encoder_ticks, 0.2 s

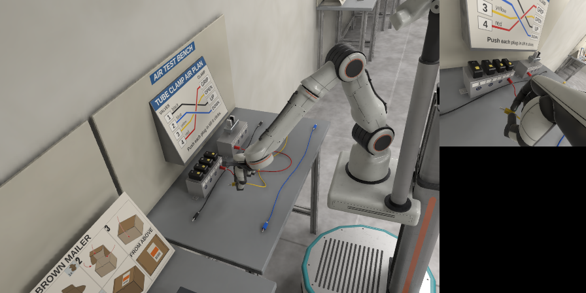R joints -40 17 119 -69 62 125, 543 217 66, 21 11 -97, 49 -87 1, 0, tips 25 51 155, 26 78 157, 9 63 92, -15 60 82, -31 59 74. Torso joints 525. Base. Camera 26 1228 1122, 39 -70 -60, -91 -40 -13
1589,2239,3405,1262,2748,3473,0,25,51,155,26,78,157,9,63,92,-15,60,82,-31,59,74,525,0,0,2048

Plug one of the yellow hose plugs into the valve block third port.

1617,2269,3367,1280,2807,3489,1,26,62,150,28,67,151,9,63,92,-15,60,82,-30,59,74,525,0,0,2048
